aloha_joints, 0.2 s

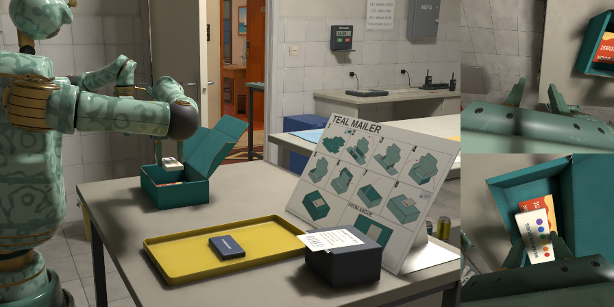R joints 91 14 -81 97 123 -122 37, 465 -13 109, -1 -1 -100, 100 -7 -1, 52. L joints 83 58 -61 128 142 -136 109, 405 251 162, -1 1 -100, -17 -98 -1, 46. Torso joints 255. Base. Camera 13 -1315 478, 44 87 -25, 89 -45 0
[1.455, 1.011, -1.070, 2.229, 2.477, -2.374, 1.896, 0.42, 1.588, 0.250, -1.410, 1.701, 2.146, -2.121, 0.654, 0.47, 0.255, 0.000, 0.000, 0.000]

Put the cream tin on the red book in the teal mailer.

[1.453, 1.012, -1.068, 2.228, 2.476, -2.373, 1.893, 0.42, 1.583, 0.251, -1.406, 1.703, 2.137, -2.116, 0.648, 0.44, 0.256, 0.000, 0.000, 0.000]
